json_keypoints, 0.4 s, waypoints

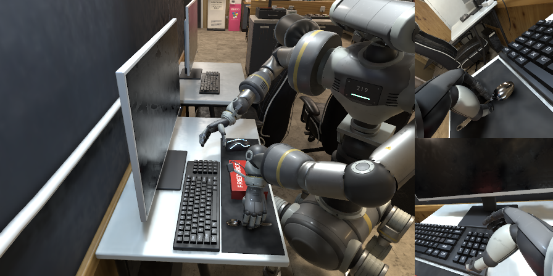R 386 -401 826, 58 53 -61, 68 -73 1, 70, tips 12 -2 104, 18 81 106, 3 80 105, -10 81 102, -23 80 90. L 528 -111 747, 8 -8 -99, -69 -72 0, 6, tips 13 -29 104, 18 -48 105, 4 -48 105, -10 -46 102, -24 -46 92. Camera 990 207 1380, -58 -62 -52, -73 68 1
{"right": {"points": [315.6, -465.4, 899.4, 355.2, -368.5, 825.6, 416.1, -434.3, 826.4], "thumb": [12.5, -1.7, 104.5], "index": [17.7, 80.9, 105.6], "middle": [3.2, 80.3, 105.2], "ring": [-10.1, 81.3, 101.9], "little": [-22.9, 80.2, 89.7]}, "left": {"points": [518.7, -101.7, 866.4, 518.9, -120.1, 747.1, 536.8, -101.5, 747.1], "thumb": [12.9, -29.2, 104.1], "index": [17.6, -47.8, 105.2], "middle": [3.6, -47.6, 105.1], "ring": [-10.4, -46.2, 102.4], "little": [-23.7, -46.2, 92.1]}}

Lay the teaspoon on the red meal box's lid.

{"right": {"points": [314.8, -464.8, 899.1, 354.4, -367.9, 825.3, 415.4, -433.8, 826.1], "thumb": [12.7, -2.2, 104.3], "index": [17.6, 80.8, 105.6], "middle": [3.2, 80.0, 105.2], "ring": [-10.3, 81.9, 102.0], "little": [-23.3, 81.2, 88.7]}, "left": {"points": [519.2, -100.8, 866.4, 520.9, -118.0, 747.2, 534.7, -103.5, 747.0], "thumb": [12.9, -31.9, 103.3], "index": [17.6, -44.5, 104.6], "middle": [3.6, -45.3, 105.0], "ring": [-10.5, -40.6, 102.5], "little": [-22.9, -42.2, 92.1]}}
